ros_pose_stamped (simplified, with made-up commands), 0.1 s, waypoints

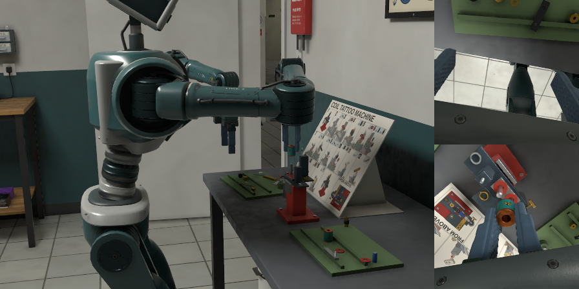R 429 -54 1045, 0 -1 -100, -91 42 -1, 19. L 314 252 989, -1 0 -100, -1 -100 0, 110. Base. Camera -25 -1442 1379, 17 96 -22, 98 -18 -3
right_pose: {position: {x: 0.4289, y: -0.0535, z: 1.0453}, orientation: {x: 0.538, y: -0.843, z: 0.006, w: 0.002}}
right_gripper: {position: 0.0189}
left_pose: {position: {x: 0.3140, y: 0.2521, z: 0.9895}, orientation: {x: 1.000, y: -0.005, z: -0.004, w: 0.001}}
left_gripper: {position: 0.1100}
base: {forward: 0.0000, left: 0.0000, turn_left: 0.000}

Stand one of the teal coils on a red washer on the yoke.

right_pose: {position: {x: 0.4282, y: -0.0479, z: 1.0236}, orientation: {x: 0.546, y: -0.838, z: 0.002, w: 0.000}}
right_gripper: {position: 0.0150}
left_pose: {position: {x: 0.3141, y: 0.2511, z: 0.9906}, orientation: {x: 1.000, y: 0.000, z: 0.000, w: 0.000}}
base: {forward: 0.0004, left: -0.0003, turn_left: 0.000}
